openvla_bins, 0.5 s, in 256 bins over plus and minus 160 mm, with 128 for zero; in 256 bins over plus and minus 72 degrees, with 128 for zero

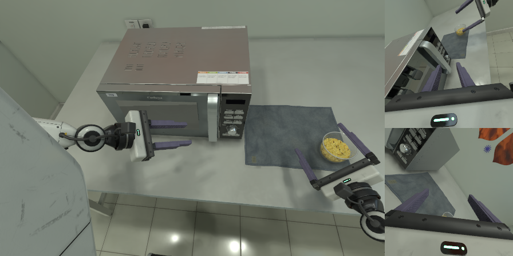R 393 40 619, -5 -67 74, 66 -58 -48, 128. L -24 18 611, 82 -2 57, 24 92 -31, 48. Camera 741, -9 -56 -83

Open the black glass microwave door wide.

189 166 163 144 113 192 255 166 141 174 107 113 78 95
